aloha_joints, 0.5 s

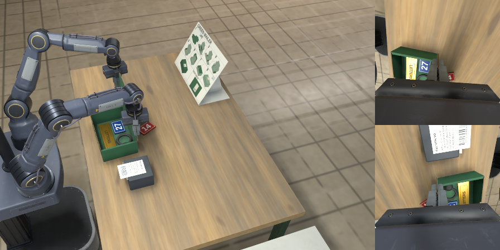R joints -18 32 -7 72 -16 80 -67, 531 -169 189, -1 0 -100, -99 13 1, 2. L joints -9 33 5 71 -23 82 -67, 536 181 188, -1 0 -100, 99 10 -1, 2. Torso joints 430. Base. Camera 294 -1240 1350, 29 64 -72, 92 -38 3
[-0.149, 0.569, 0.093, 1.244, -0.395, 1.432, -1.161, 0.02, -0.309, 0.564, -0.127, 1.263, -0.278, 1.400, -1.177, 0.02, 0.430, 0.000, 0.000, 0.000]

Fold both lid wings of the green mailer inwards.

[-0.361, 0.473, -0.095, 1.434, -0.303, 1.342, -0.015, 0.00, -0.544, 0.493, -0.319, 1.441, -0.197, 1.320, -0.042, 0.00, 0.430, 0.000, 0.000, 0.000]
